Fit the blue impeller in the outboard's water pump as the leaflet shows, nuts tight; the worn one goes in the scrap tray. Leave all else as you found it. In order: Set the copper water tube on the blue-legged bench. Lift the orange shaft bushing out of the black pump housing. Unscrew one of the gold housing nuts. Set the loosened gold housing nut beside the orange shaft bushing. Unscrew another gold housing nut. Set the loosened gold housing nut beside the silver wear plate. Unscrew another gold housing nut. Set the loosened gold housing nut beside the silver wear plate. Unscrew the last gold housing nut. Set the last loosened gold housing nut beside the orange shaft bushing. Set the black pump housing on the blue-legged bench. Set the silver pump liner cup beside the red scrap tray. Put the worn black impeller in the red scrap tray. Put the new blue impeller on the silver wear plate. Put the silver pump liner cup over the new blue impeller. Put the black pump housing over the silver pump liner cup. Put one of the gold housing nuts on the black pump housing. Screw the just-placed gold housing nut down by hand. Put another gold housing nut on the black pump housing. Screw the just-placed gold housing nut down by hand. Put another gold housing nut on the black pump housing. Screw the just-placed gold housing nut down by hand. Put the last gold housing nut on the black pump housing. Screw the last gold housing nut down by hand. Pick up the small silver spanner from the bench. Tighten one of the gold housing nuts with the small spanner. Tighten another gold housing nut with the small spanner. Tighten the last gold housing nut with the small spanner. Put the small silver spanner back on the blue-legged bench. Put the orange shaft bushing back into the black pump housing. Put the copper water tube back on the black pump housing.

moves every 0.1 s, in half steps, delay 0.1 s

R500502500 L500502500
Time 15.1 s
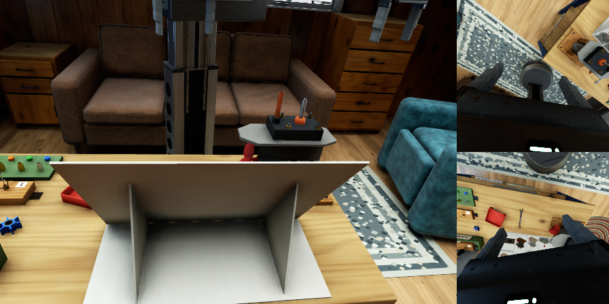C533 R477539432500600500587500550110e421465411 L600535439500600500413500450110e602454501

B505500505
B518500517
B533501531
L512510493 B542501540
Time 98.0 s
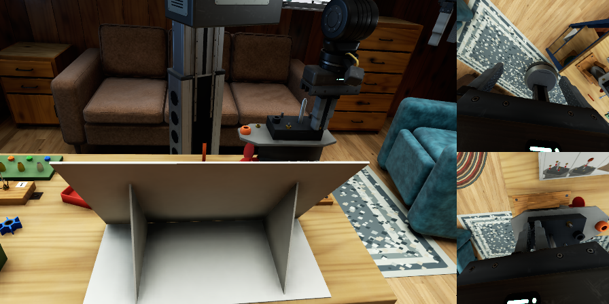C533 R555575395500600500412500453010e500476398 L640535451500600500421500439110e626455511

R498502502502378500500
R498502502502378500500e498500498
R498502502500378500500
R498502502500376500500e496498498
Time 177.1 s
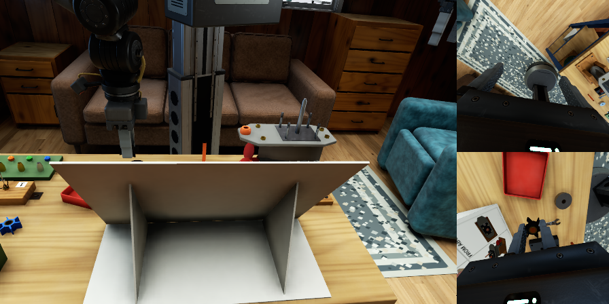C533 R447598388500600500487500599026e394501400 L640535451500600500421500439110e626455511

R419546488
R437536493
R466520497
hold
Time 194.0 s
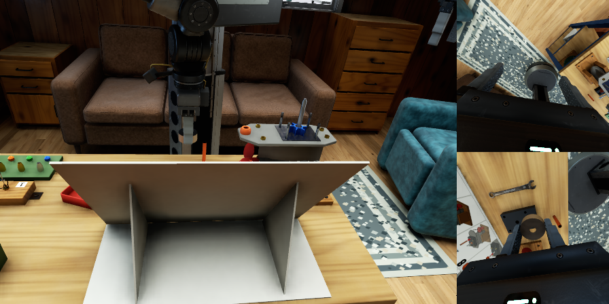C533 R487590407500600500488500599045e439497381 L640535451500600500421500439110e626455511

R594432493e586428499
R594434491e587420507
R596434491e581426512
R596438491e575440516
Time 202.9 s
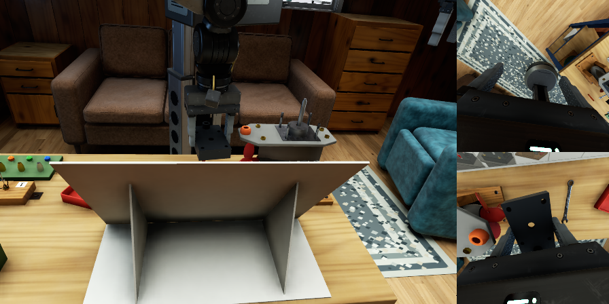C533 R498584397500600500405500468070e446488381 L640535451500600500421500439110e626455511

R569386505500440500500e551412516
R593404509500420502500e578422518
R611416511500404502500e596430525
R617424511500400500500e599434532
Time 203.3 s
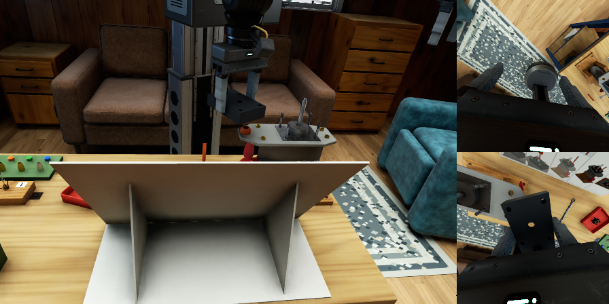C533 R514563398500600500433500426070e460473385 L640535451500600500421500439110e626455511

R623444511500396500500e603446536
R623466511500394500500e609462540
R603492510500410500500e595482535
R577510506500432498500e568494527
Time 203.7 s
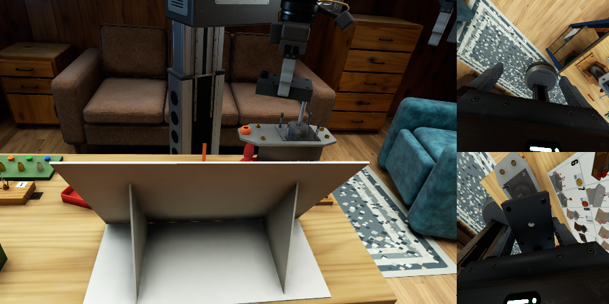C533 R537555400499600500496500400070e481466392 L640535451500600500421500439110e626455511

R540514503500462498500
R512508499
hold
hold
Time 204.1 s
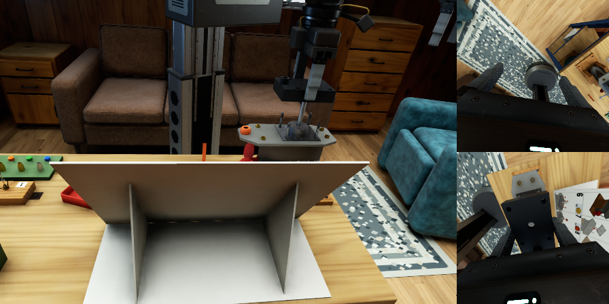C533 R543557400500600500512500401070e486467393 L640535451500600500421500439110e626455511

hold
R502512502
R502526500
R500544500
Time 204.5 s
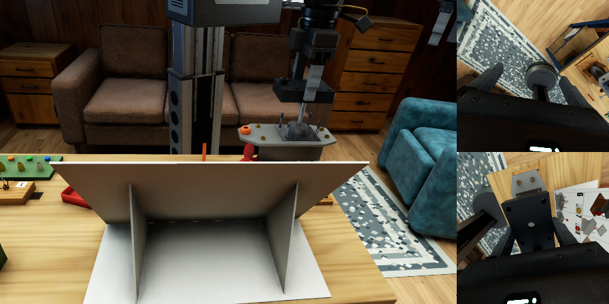C533 R543559400500600500512500401070e486468393 L640535451500600500421500439110e626455511

R498556500
R498564500
R498564500
R500552500
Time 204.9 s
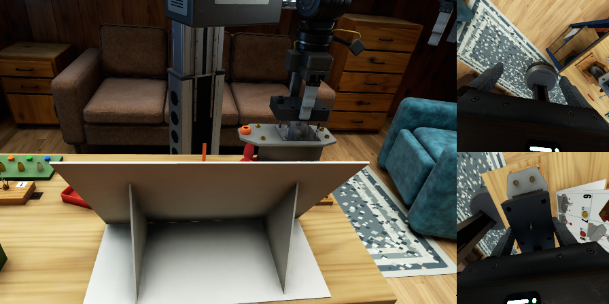C533 R543569400500600500512500401070e488474392 L640535451500600500421500439110e626455511

R500538500
R500520502
hold
hold
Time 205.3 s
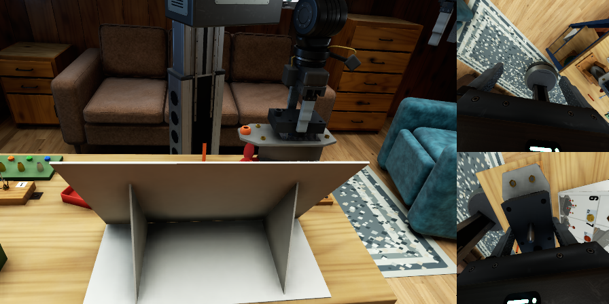C533 R543575400500600499512499401070e489479391 L640535451500600500421500439110e626455511

hold
R498506500502498500500
R498506500502496500500
R498506500502500500500
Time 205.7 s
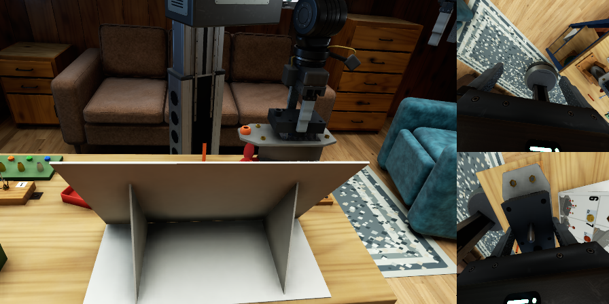C533 R543575400500600500513500401070e489479391 L640535451500600500421500439110e626455511

R500506498500504500500
R500506500500502500500
R502506500500496500500
R502506502500498500500
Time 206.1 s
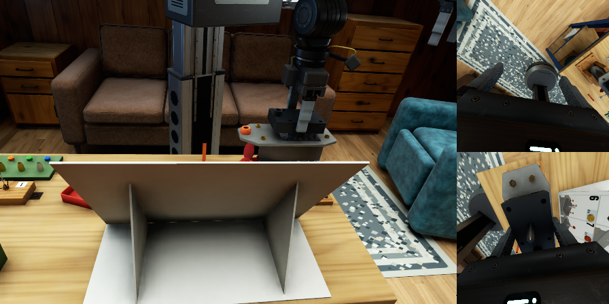C533 R543575400500600500513500401070e489479391 L640535451500600500421500439110e626455511

R502506502500504500500
R500506502500502500500
R498506502500496498500
R498506502500498498500
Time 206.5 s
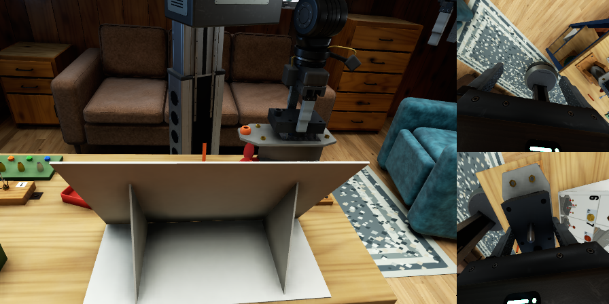C533 R543575400500600499513499401070e489479391 L640535451500600500421500439110e626455511

R498506500502504500500
R498506500502504500500
R500506500500500500500
R500506500500498500500
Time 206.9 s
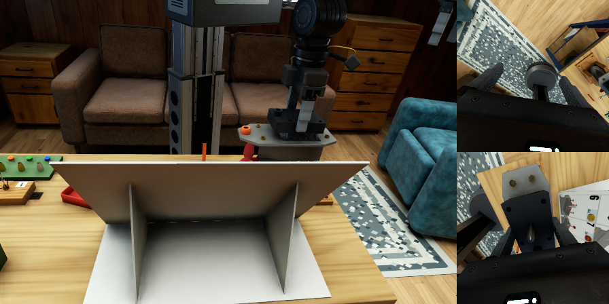C533 R543575400500600500512500401070e489479391 L640535451500600500421500439110e626455511

hold
hold
R500506500500498500500
R502506498500496500500
R502506500500500500500
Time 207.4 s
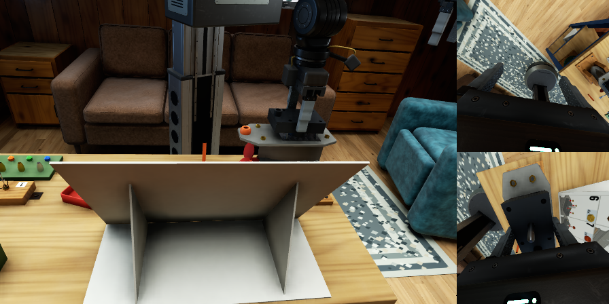C533 R543575400500600500513500401070e489479391 L640535451500600500421500439110e626455511

R502506502500504500500
R502506502500502500500
R500506502500496498500
R498506502500498498500
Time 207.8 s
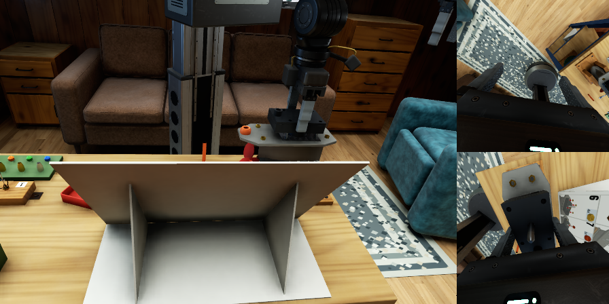C533 R543575400499600500512500401070e489479391 L640535451500600500421500439110e626455511

R498506502502504500500
R498506500502502500500
R498506498502496500500
R500506498500498500500
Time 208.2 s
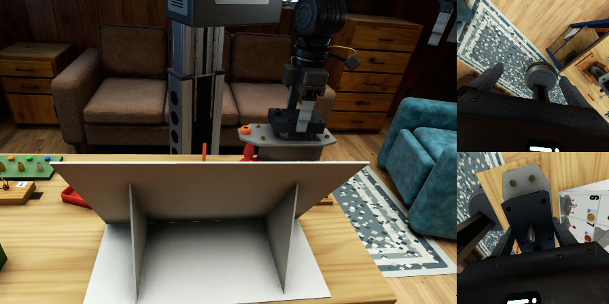C533 R543575400500600500512500401070e488479391 L640535451500600500421500439110e626455511

R502506498500504500500
hold
R500506500500500500500
hold
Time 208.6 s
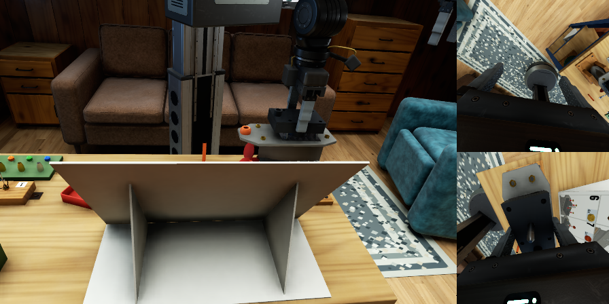C533 R543575400500600500512500401070e489480391 L640535451500600500421500439110e626455511

hold
R500506502500498500500
R500506504500496498500
R500506504500500498500
R498506502500504500500
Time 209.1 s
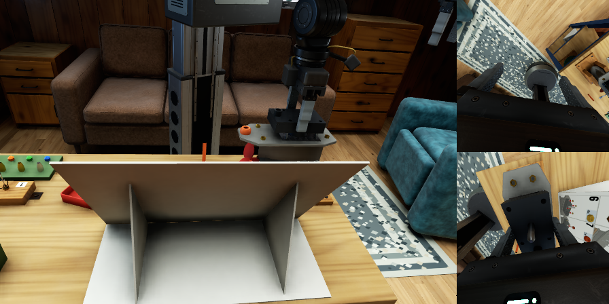C533 R543575400500600499513499401070e489479391 L640535451500600500421500439110e626455511

R498506500502502500500
R498506498502496500500
R498506498502498500500
R500506496500504500500
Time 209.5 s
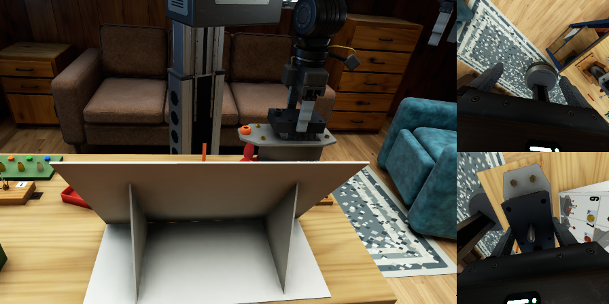C533 R543575400500600500513500401070e488480390 L640535451500600500421500439110e626455511

R502506498500502500500
R504506500500496500500
R502506502500498500500
R502506504500504500500
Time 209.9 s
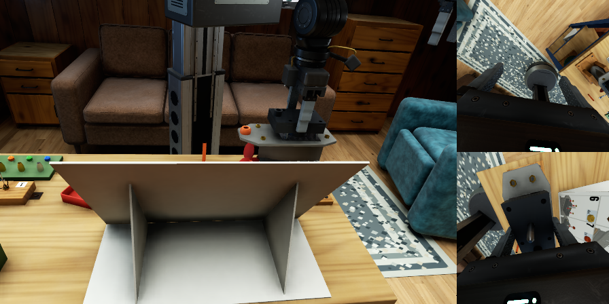C533 R543575400500600500513500401070e489480391 L640535451500600500421500439110e626455511

R500506502500502500500
hold
R500506500500498498500
hold
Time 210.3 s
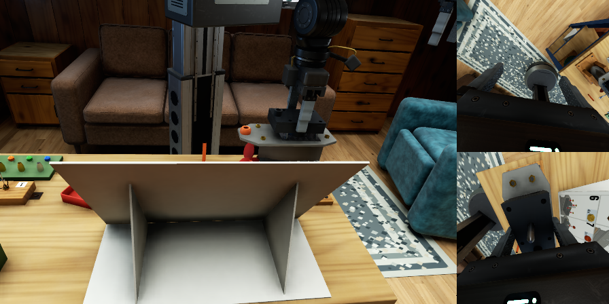C533 R543575400500600500512500401070e489480391 L640535451500600500421500439110e626455511

hold
hold
R498506500500498500500
R496506500
R498506498500500500500
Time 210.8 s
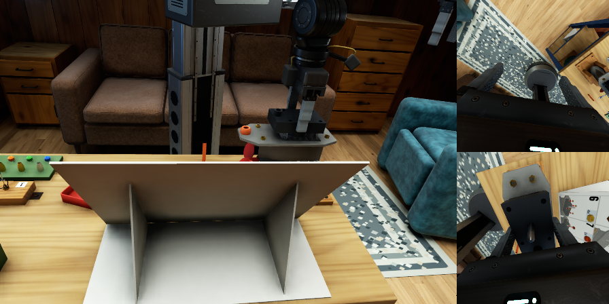C533 R543575400500600499513499401070e488480391 L640535451500600500421500439110e626455511

R498506498500504500500
R500506498500502500500
R502506498500498500500
R504506500500498500500
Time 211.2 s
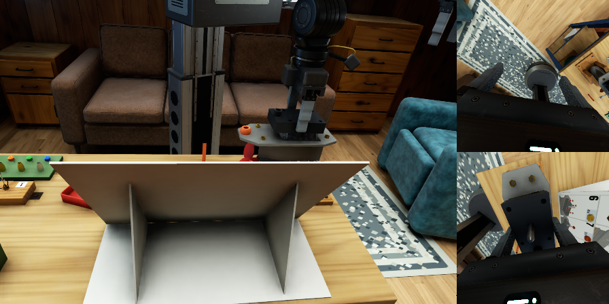C533 R543575400500600500512500401070e489480391 L640535451500600500421500439110e626455511

R502506502500502500500
R500506504500500500500
R498506504500496500500
R496506502502500500500
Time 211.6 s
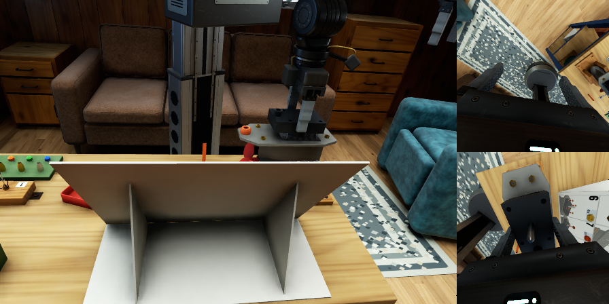C533 R543575400500600499513499401070e489479391 L640535451500600500421500439110e626455511

R496506500502504500500e496492500
R498506500
R500506500500498500500
hold
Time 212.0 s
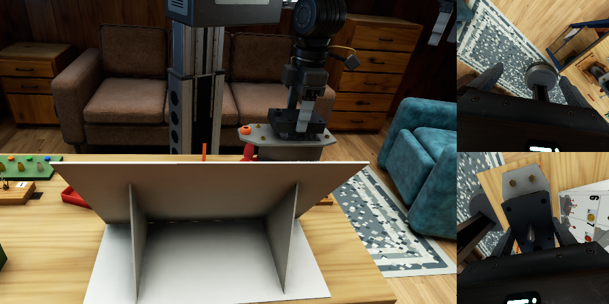C533 R543575400500600500512500401070e489479391 L640535451500600500421500439110e626455511

hold
R500506498500498500500
R502506496
R504506498500502500500
R504506500500504500500
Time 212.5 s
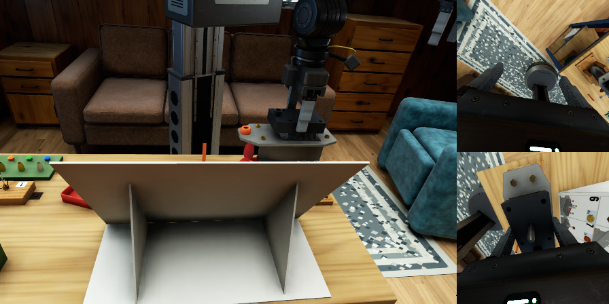C533 R543575400500600500513500401070e489479391 L640535451500600500421500439110e626455511

R502506502500500500500
R500506504500496498500
R498506504500500498500
R496506502500504500500
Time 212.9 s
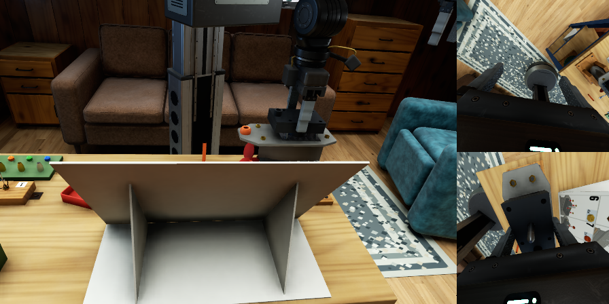C533 R543575400500600500513500401070e489479391 L640535451500600500421500439110e626455511

R496506500502500500500
R496506496502496500500
R500506496500500500500
R502506496500504500500
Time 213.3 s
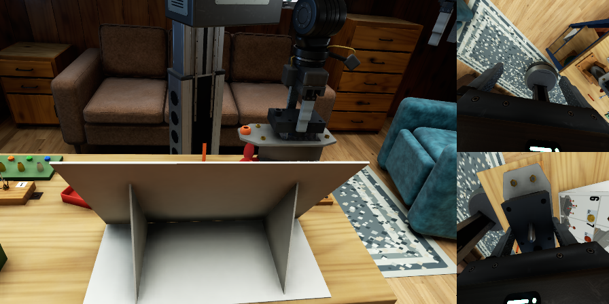C533 R543575400500600500513500401070e489479391 L640535451500600500421500439110e626455511

R502506498
R500506500500498500500
hold
hold
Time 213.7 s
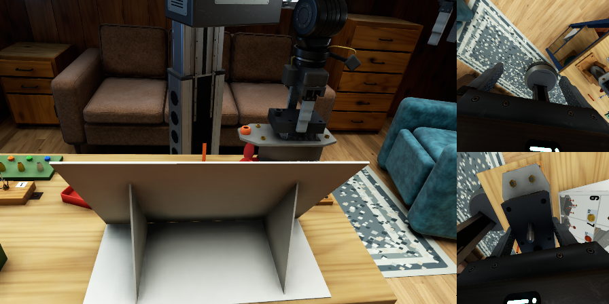C533 R543575400500600500512500401070e489479391 L640535451500600500421500439110e626455511

hold
R500502500
R500498500
R498496500
R498496500500502500500
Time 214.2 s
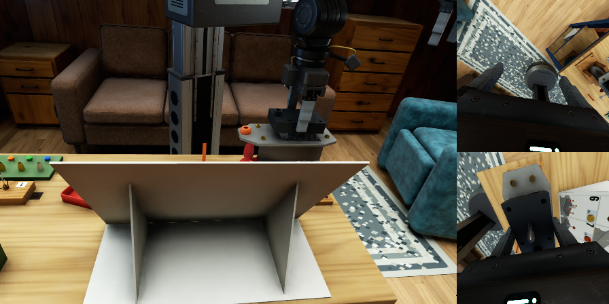C533 R543575400500600500513500401070e489479391 L640535451500600500421500439110e626455511

R498500502
R500504502
R500506500
R500506500
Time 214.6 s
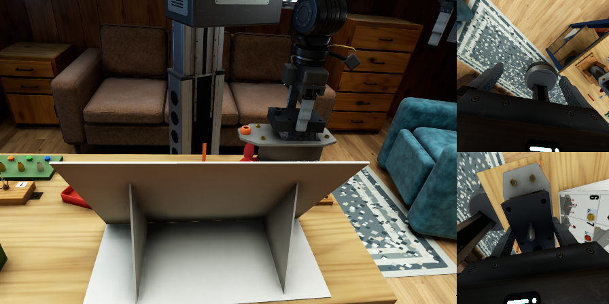C533 R543575400500600500512500401070e489479391 L640535451500600500421500439110e626455511

R500506500
R498506500
hold
hold
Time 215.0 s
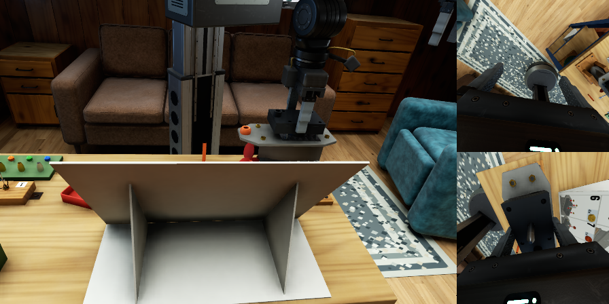C533 R542576400500600500512500401070e489479391 L640535451500600500421500439110e626455511

hold
R500512500
R500520500
R500522502
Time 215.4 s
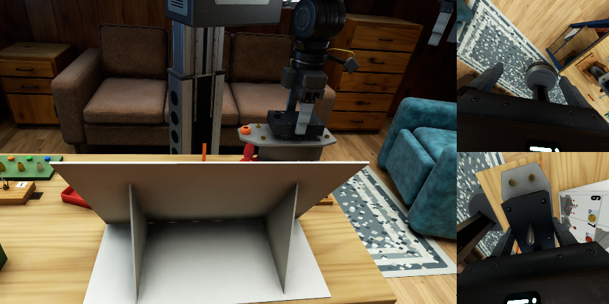C533 R542577400500600500512500401070e489480391 L640535451500600500421500439110e626455511

R500516500
R500510500
hold
hold
hold
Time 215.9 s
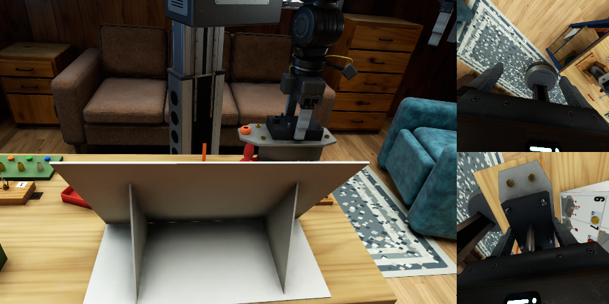C533 R542579400500600500512500401070e489482390 L640535451500600500421500439110e626455511

R500504500500498500518
hold
hold
hold
hold
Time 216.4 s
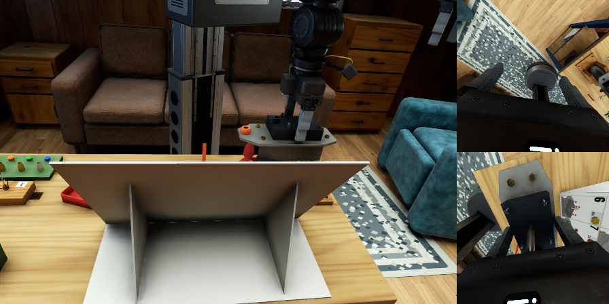C533 R542580400500600500513500401088e489482390 L640535451500600500421500439110e626455511

hold
R500496502
R500470502
R500438500500500500460
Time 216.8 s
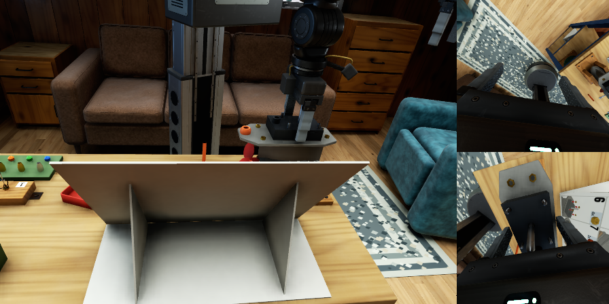C533 R543578400500600500513500401088e489481391 L640535451500600500421500439110e626455511

R500410500500500500460
R506396504500500500460
R523400510500500500460
R543420517500500500460e529442536
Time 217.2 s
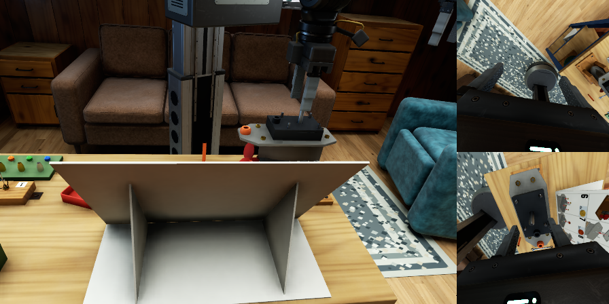C533 R544558401500600500513500401048e487469393 L640535451500600500421500439110e626455511

R564480523e557478538
R572538526
R564586523
R551600516
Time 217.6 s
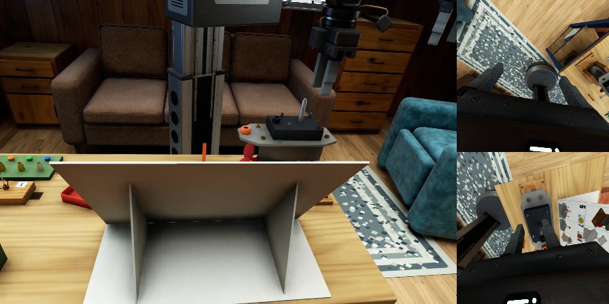C533 R556559405500600500513500401029e496468398 L640535451500600500421500439110e626455511

R529592510
R512574505
R502544502
hold
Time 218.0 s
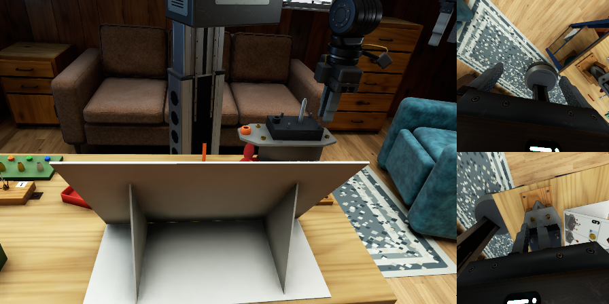C533 R561576407500600500513500401017e506481400 L640535451500600500421500439110e626455511

hold
hold
R500506500500508500500
R500512500500516500500
R500518500500522500500
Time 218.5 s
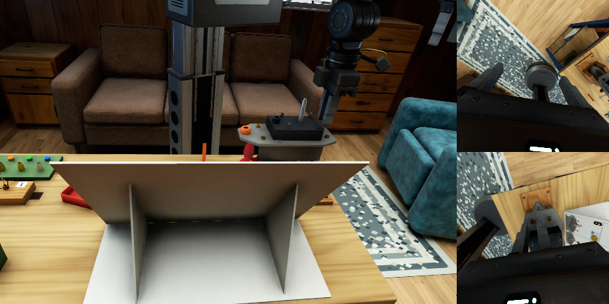C533 R561576407500600500511500401017e506482400 L640535451500600500421500439110e626455511

R500520502500520500500
R500522500500514500500
R500522500
R500516500
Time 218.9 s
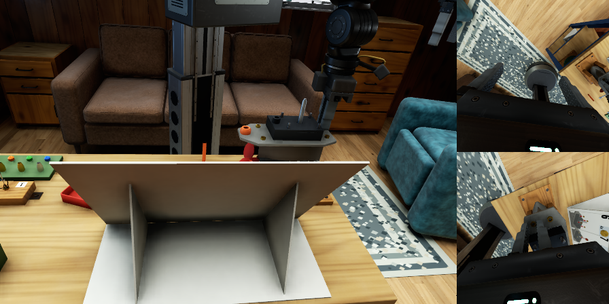C533 R561580407500600500498500400017e506486400 L640535451500600500421500439110e626455511

hold
hold
R500502500500500500483
hold
